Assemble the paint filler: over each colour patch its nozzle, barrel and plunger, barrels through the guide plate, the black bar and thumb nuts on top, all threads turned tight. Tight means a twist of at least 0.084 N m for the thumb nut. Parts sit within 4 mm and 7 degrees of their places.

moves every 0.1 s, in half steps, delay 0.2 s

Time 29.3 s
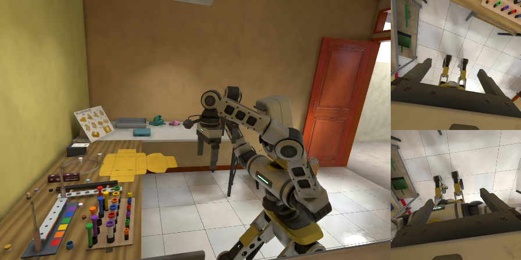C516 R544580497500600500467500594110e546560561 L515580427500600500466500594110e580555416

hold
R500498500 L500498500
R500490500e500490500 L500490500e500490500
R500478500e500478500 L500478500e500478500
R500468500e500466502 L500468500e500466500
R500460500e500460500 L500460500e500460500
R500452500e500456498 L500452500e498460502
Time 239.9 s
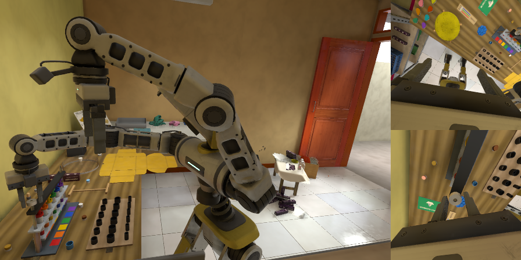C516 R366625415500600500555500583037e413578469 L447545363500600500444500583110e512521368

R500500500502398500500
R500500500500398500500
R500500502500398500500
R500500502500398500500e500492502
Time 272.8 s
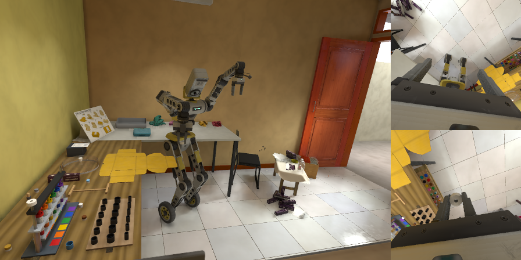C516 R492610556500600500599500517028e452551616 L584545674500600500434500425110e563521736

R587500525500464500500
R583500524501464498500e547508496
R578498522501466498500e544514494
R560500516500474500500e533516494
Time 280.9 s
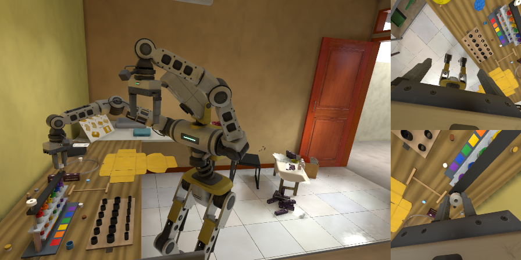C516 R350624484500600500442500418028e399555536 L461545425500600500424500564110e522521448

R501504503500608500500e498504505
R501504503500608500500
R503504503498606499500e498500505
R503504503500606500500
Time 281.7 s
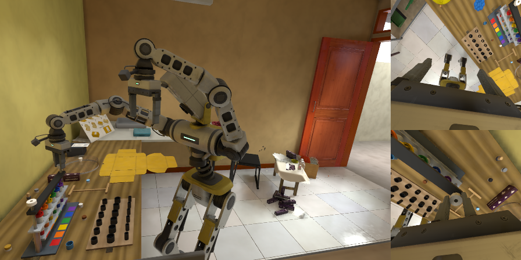C516 R349624484500600500418500558028e399555536 L461545425500600500424500565110e522521448

R505504502501606498500
R505504502499606497500
R505504502499606497500e498502505
R506504501499606497500
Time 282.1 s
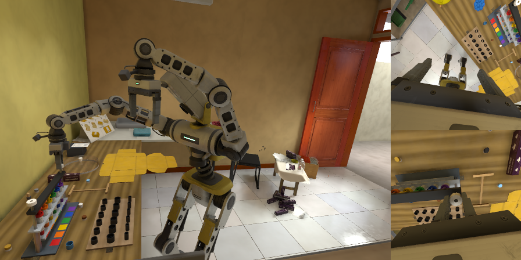C516 R349624484499600500484500599028e399555536 L461545425500600500424500565110e522521448

R506504501498606499500e498504505
R504504500498606499500
R504504500498608499500
R504504500498608499500e498500504
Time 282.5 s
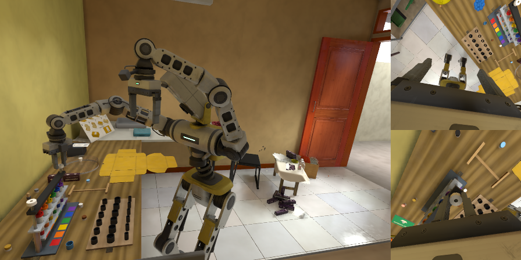C516 R349624485499600501558500581028e399555536 L461545425500600500424500564110e522521448

R504504500498606499500
R503504499498606499500e497506507
R503502499497606501500
R503502499497606501500
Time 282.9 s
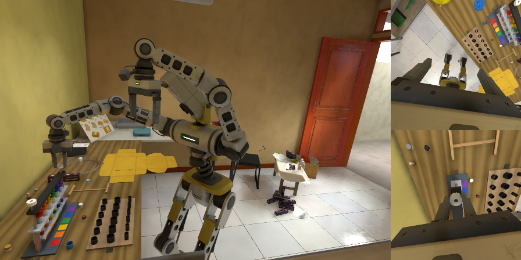C516 R350624485500600501599500516028e399556536 L461545425500600500424500565110e522521448

R503502499497600501500
R501502498500564500500
R501502498500524500500
hold
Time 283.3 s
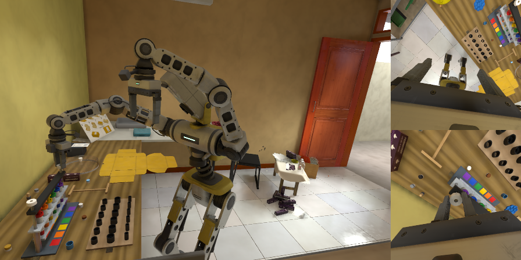C516 R350624485500600501588500452028e399554535 L461545425500600500424500564110e522521448

hold
R501502498499500502510
hold
R500500500500492500500
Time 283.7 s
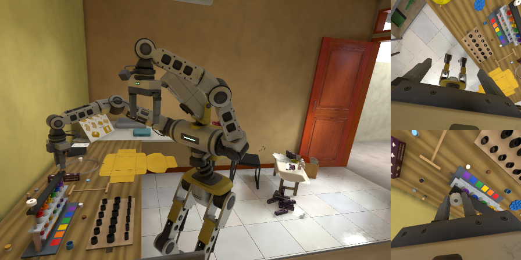C516 R350624485500600500587500450038e399554535 L461545425500600500424500564110e522521448

R499500502500454500500
R500500500500412500500
R500500500500394500500
R498500499500392500500
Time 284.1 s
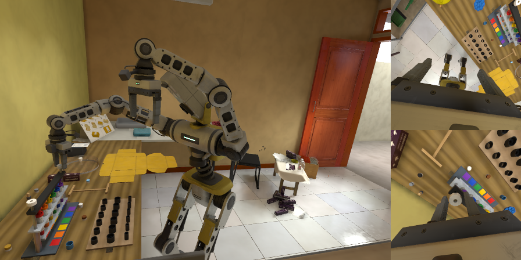C516 R350624485500600500598500482038e399555536 L461545425500600500424500564110e522521448

R498500499502390501500
R500500500502390501500
R500500500500390500500
R500500500500390500500
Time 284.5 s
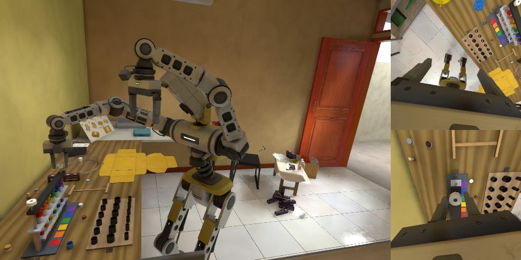C516 R350624484500600500581500559038e397558538 L461545425500600500424500565110e522521448

R500500500500390500500
R502500501500390500500
R500500500500390500500
R501500498502390501500
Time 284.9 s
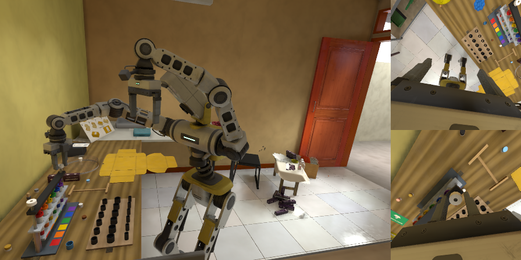C516 R350624485500600500511500599038e396560539 L461545425500600500424500565110e522521448

R500500500502390501500
R500500500500390500500
R500500500500390500500
R500500500500390500500
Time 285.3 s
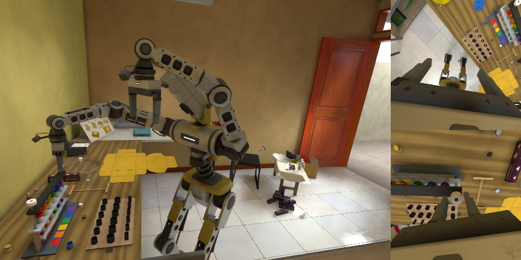C516 R350624484500600500435500576038e396561540 L461545425500600500424500565110e522521448

R500500500502390501500
R500500500502390501500
R500500500500390500500
R500500500500390500500e501496498
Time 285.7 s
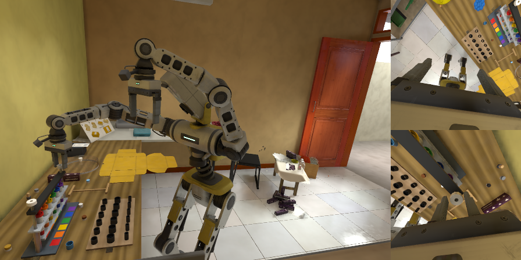C516 R350624484500600500400500504038e395563540 L461545425500600500424500565110e522521448

R500500500500390500500
R500498500500390500500
R500500500500390500500e500500500
R500500500500390500500
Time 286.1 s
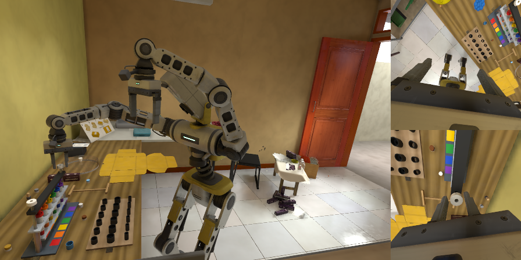C516 R350624485500600500429500430038e395563540 L461545425500600500424500564110e522521448

R500498500501390503500
R500500500501390503500
R500500500500390500500
R499500502501398498500
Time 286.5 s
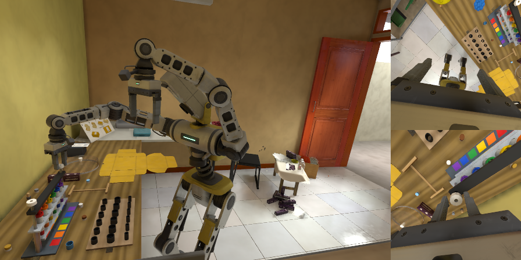C516 R350624484500600500503500400038e395563541 L461545425500600500424500565110e522521448

R500500500500436500500
R498500499500476500500
R498500499
R500500500500500500500
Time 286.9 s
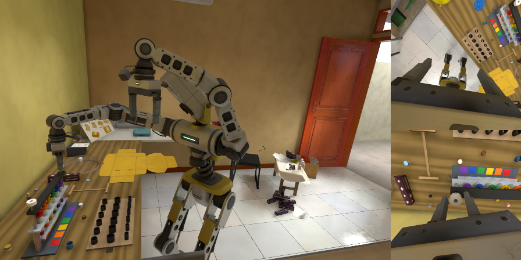C516 R350624485500600500550500414038e395564541 L461545425500600500424500564110e522521448

hold
R500500500
R500500500500500500484
hold
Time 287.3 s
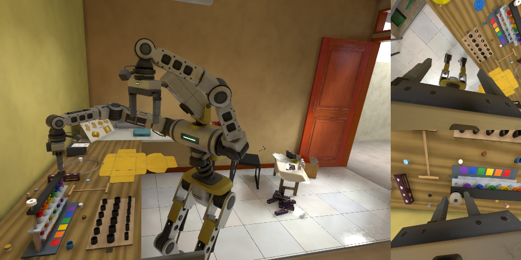C516 R350624485500600500551500414038e395564541 L461545425500600500424500565110e522521448

hold
hold
R501500498500508500494
R501500498500546500500
R500500500500586500500
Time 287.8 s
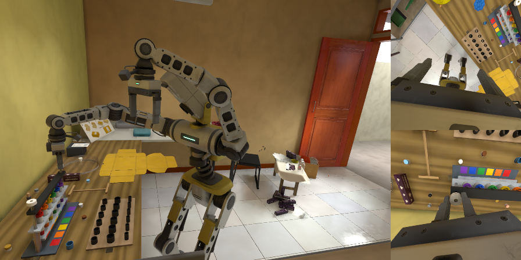C516 R350624485500600500550500413027e395564541 L461545425500600500424500565110e522521448

R500500500500604500500
R500500500500608500500
R500500500500608500500e505486494
R499500502500608500500
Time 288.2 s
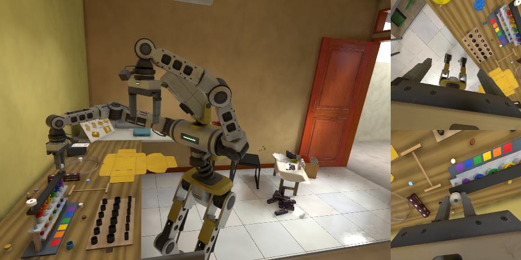C516 R350624484500600500490500400027e395563540 L461545425500600500424500564110e522521448

R499500502500608500500
R501500503500608500500
R501500503500608500500
R501500503500608500500
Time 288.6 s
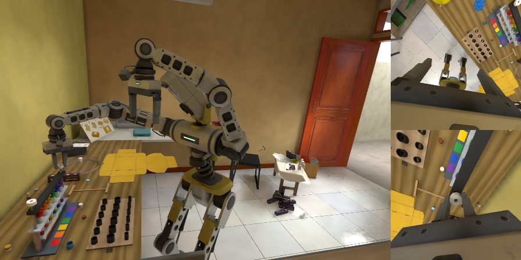C516 R350624484500600500421500438027e396561539 L461545425500600500424500564110e522521448

R503500503500610500500
R503500503500610500500
R503500503500608500500
R503500503500608500500
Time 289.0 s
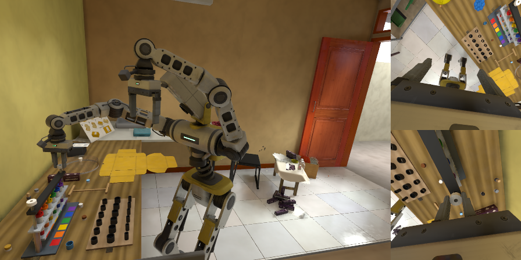C516 R350624484500600500401500515027e397559538 L461545425500600500424500564110e522521448

R505500504500608500500
R505500504498608499500
R505500502499608497500
R505500502501608498500
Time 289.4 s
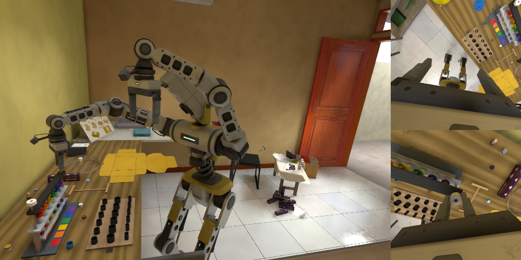C516 R349624484499600500443500582027e398557538 L460545425500600500424500565110e522521448

R505500502499608497500
R506500501498608499500
R506500501498608499500e500496500
R506500501498608499500e496504505
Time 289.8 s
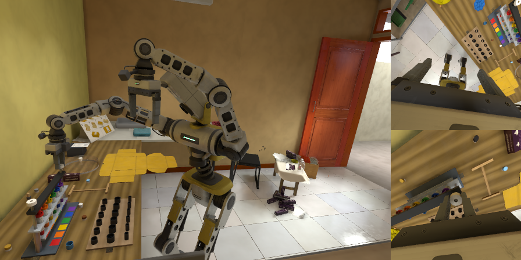C516 R349624485499600500520500598027e399555536 L460545425500600500424500565110e522521448

R506500501498608499500
R504500500498608499500e498502504
R505500498498608499500
R505500498498608499500
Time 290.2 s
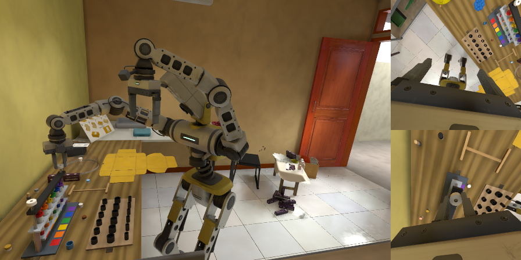C516 R349624485500600500585500553027e399555536 L460545425500600500424500565110e522521448

R503500497498608499500
R503500499500602500500
R503500499499564502500
hold
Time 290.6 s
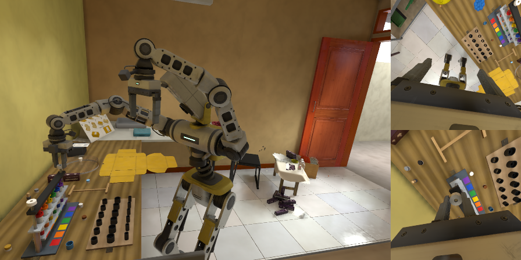C516 R350624485500600500597500476027e399554534 L461545425500600500424500565110e522521448

R503500499500504500500
hold
hold
R503500499500498500510
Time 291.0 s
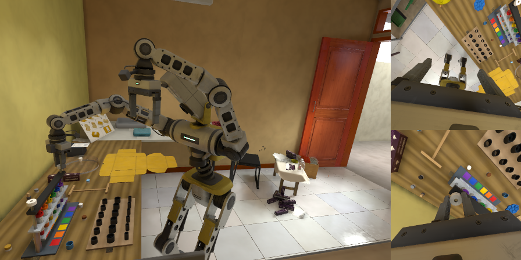C516 R350624485500600500590500457027e400553534 L461545425500600500424500565110e522521448

hold
R501500498
hold
R500500500500492500500
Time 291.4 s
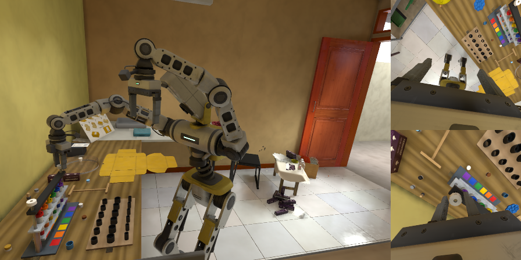C516 R350624485500600500591500458037e400553534 L461545425500600500424500564110e522521448

R500500500500454500500
R500500500500412500500
R500502500500394500500
R502502501500390500500
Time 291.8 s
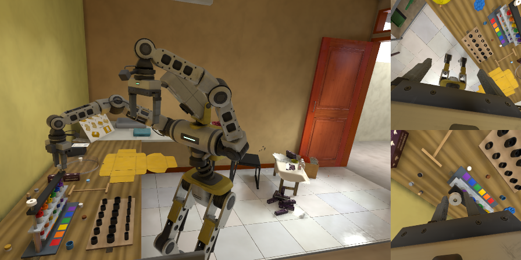C516 R350624484500600500598500480037e399554535 L461545425500600500424500565110e522521448

R501500503500390500500
R500500500502390501500
R500500500502390501500
R500500500500390500500
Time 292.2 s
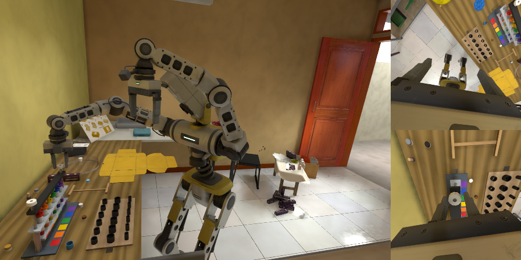C516 R350624485500600500582500558037e398557538 L461545425500600500424500565110e522521448

R499500502500390500500
R499500502500390500500
R500500500500390500500
R500500500500390500500
